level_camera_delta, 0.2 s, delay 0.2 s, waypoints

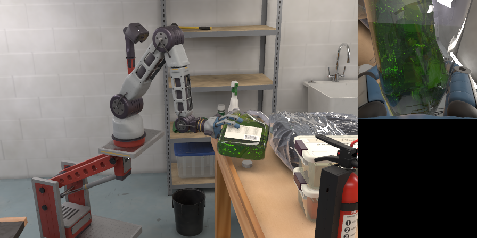R 237 541 1480, 88 1 -48, -15 -94 -30, 79, tips 18 -55 145, 18 41 147, -18 39 147, -18 -57 145. Base. Camera 702, -1 31 95, 100 2 0

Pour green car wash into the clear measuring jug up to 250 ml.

R498479497487501504485t501536496i500467492m500469491r500550492 B500500500
